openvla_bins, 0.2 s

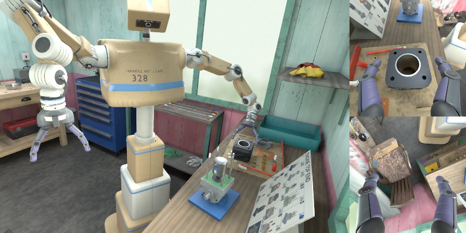R -352 110 627, -6 93 36, 88 -13 46, 126, tips 0 -74 146, 0 74 147. L 420 141 1208, -41 83 -39, -87 -22 44, 123, tips 0 71 146, 0 -69 147. Base. Camera 1519, 6 -93 -36

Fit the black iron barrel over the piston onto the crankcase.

128 128 128 128 128 128 255 128 128 128 128 128 128 128 140 132 127 129 128 249 128 128 128 128 128 128 128 128 128
